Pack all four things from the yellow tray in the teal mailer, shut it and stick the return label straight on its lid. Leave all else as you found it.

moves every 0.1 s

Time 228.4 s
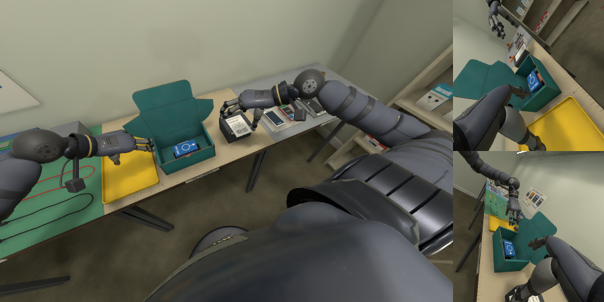C556 R510592341462593505408462511096t515488623i523606624m506606625r490540566l479539560e618573299 L420611319486595529414503448096t515511623i524395624m507394625r490460566l479461559e372580222

L443505499500495499500
L447508518500495500500
L453511535499496500500
L461512546499496500500
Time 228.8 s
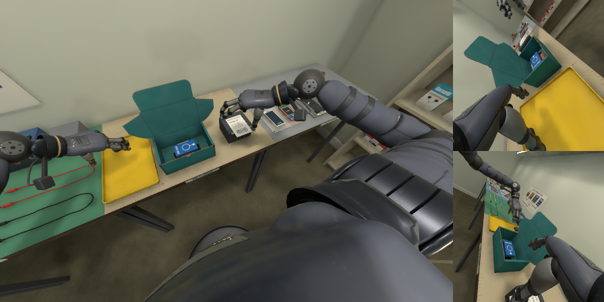C556 R510592341462593505408462511096t515488623i523606624m506606625r490540566l479539560e618573300 L396614321485595527418504442096t515511623i524395624m507394625r490460566l479461559e372579222

L467512550500496500500
L470512550500496500500
L475513542500497501500
L484517529500498501500
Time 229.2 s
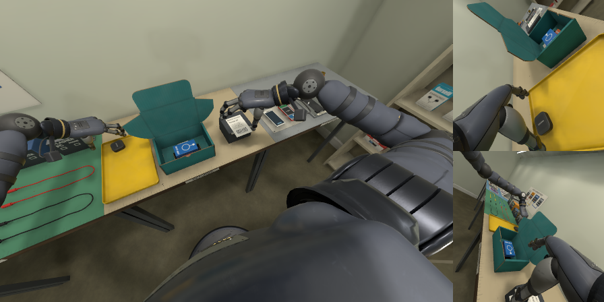C556 R510592341463593505408462511096t515488623i523606624m506606625r490540566l479539560e618573299 L380620343485596525422505438096t515511623i524395624m507394625r490460566l479461559e379580241

L492515516
L497507506
hold
hold
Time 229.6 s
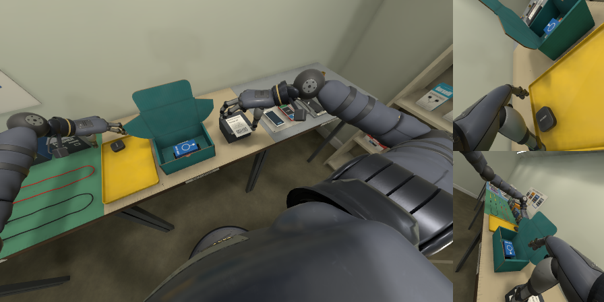C556 R510592341462593505408462511096t515488623i523606624m506606625r490540566l479539560e618573299 L378624347484595525422504437096t515511623i524395624m507394625r490460566l479461559e381581246

hold
L500502500t500492501i500512501m499509500
L500504500t500488501i500516501m499512500
L500504501t500488501i500514501m500512500
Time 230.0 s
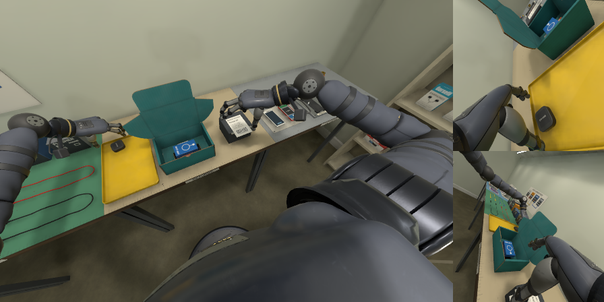C556 R510592341462593505408462511096t515488623i523606624m506606625r490540566l479539560e618573299 L378625347484595525422504437085t515504624i524406625m506401625r490460566l479461559e381581246

L500504501t500489500i500505500m500512500
L500504500t500496500i500503500m500505500
L500504500t500496500m500505500
L499503500t500497500i500503500m500501500
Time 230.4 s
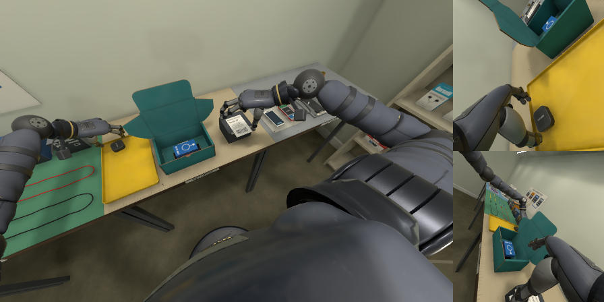C556 R510592341462593505408462511096t515488623i523606624m506606625r490540566l479539560e618573299 L378626347484595525422504437069t515496625i524412625m506411625r490460566l479461559e382582246

L500504500t500498500i500501500m500502500e499498500
L500504500t500497500i500502500m500502500
L499503501t501500500i500499500m500501500
L500504501
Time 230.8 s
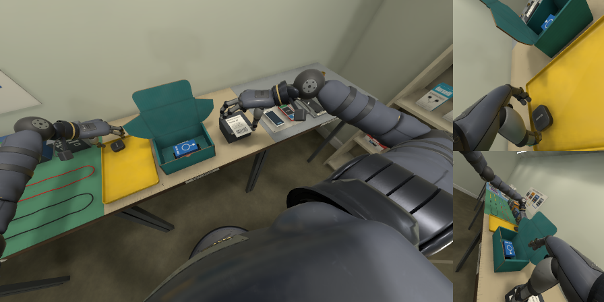C556 R510592341462593505408462511096t515488623i523606624m506606625r490540566l479539560e618573299 L378628348484595525422504437064t515493625i524414625m506413625r490460566l479461559e382582246

L500506500t500501500i500499500
L500511500
L499517501
L499519502
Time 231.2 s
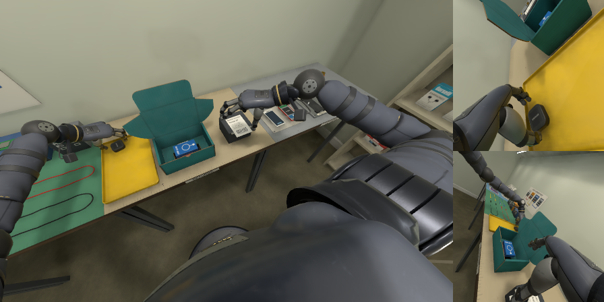C556 R510592341462593505408462511096t515488623i523606624m506606625r490540566l479539560e618573299 L378633348484595526422504437065t515493625i524413625m506413625r490460566l479461559e383584247

L499517502
L500510501
hold
hold
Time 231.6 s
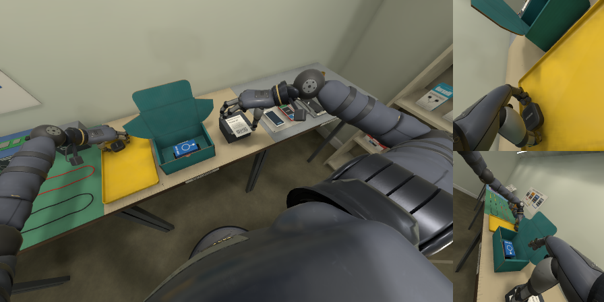C556 R510592341462593505408462511096t515488623i523606624m506606625r490540566l479539560e617573299 L377637349484595526422504437065t514494625i524413625m506413625r490460566l479461559e385585248

hold
L499501500t501496500i500504500m500504500
Li500505500m500505500
Lt501495500i500505500m500505500
Lt500495500i500505500m500505500
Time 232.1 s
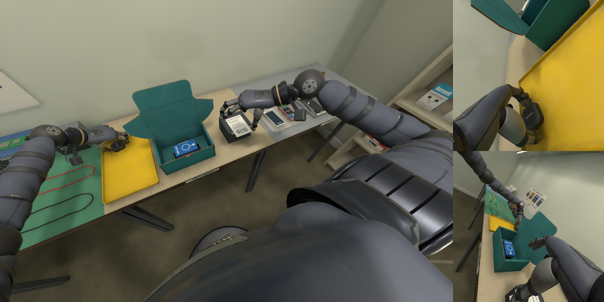C556 R510592341462593505408462511096t515488623i523606624m506606625r490540566l479539560e617573299 L377637349484595526422504437059t515491624i524417625m506418625r490460566l479461559e385585248

Li500505500m500505500
Lt500496500i500505500m500505500
Lt501496500i500505500m500505500
Lt501496500i500505500m500505500
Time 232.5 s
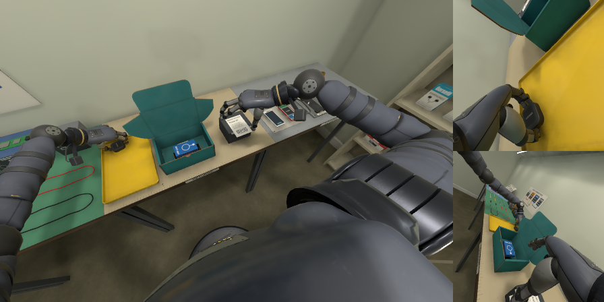C556 R510592341462593505408462511096t515488623i523606624m506606625r490540566l479539560e617573299 L377637349484595526422504437051t514488624i523421625m506423625r490460566l479461559e385585248

Lt501501500i500505500m500499500
Li500505500m500499500
Li500502500
Lt500492500m500505499r500500499
Lt501485499i500505499m500508498r500500497l500500498
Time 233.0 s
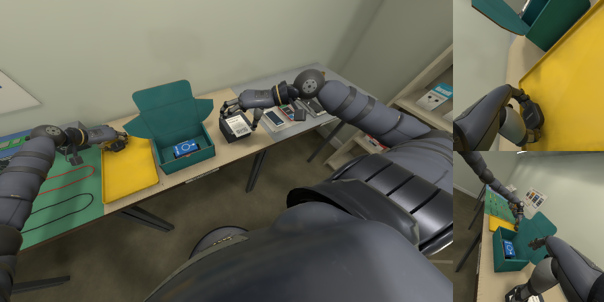C556 R510592341462593505408462511096t515488623i523606624m506606625r490540566l479539560e617573299 L377637349484595526422504437049t515488625i523424626m506424625r490460566l479461559e385585248

Lt501481498i500507499m500509498l501500497
Lt501483498i500508499r500500497
Lt501483498i499509499m500509498r500500497l501499497
Lr500500497
Lr500500497l500500498
Lr500500497l500500498
